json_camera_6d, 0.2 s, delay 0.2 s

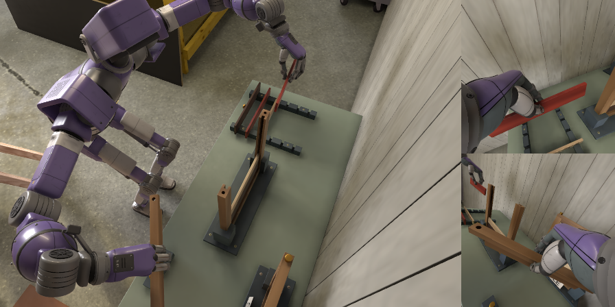R -178 243 781, 24 29 93, 96 -21 -18, 18, tips 16 29 125, 22 62 126, 4 62 125, -13 64 121. L 191 -257 1096, -10 78 61, -91 -33 27, 4, tips 14 -39 125, 21 -59 126, 3 -57 125, -12 -58 122. Base. Camera 1818, 0 -53 -85
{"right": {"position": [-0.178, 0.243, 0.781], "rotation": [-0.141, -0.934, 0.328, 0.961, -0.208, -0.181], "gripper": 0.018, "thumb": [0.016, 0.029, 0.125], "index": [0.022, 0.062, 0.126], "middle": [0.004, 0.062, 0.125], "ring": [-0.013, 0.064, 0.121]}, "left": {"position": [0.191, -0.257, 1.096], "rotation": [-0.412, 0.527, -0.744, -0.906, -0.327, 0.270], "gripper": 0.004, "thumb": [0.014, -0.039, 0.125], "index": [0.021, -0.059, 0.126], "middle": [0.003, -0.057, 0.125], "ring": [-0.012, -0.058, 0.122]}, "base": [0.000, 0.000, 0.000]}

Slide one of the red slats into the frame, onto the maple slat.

{"right": {"position": [-0.179, 0.243, 0.780], "rotation": [-0.141, -0.934, 0.327, 0.961, -0.208, -0.181], "gripper": 0.003, "thumb": [0.016, 0.042, 0.121], "index": [0.021, 0.055, 0.124], "middle": [0.005, 0.056, 0.123], "ring": [-0.013, 0.064, 0.121]}, "left": {"position": [0.180, -0.291, 0.999], "rotation": [-0.413, 0.528, -0.742, -0.905, -0.325, 0.273], "gripper": 0.000, "thumb": [0.013, -0.048, 0.122], "index": [0.021, -0.056, 0.125], "middle": [0.004, -0.051, 0.123], "ring": [-0.013, -0.058, 0.122]}, "base": [0.000, 0.000, 0.000]}
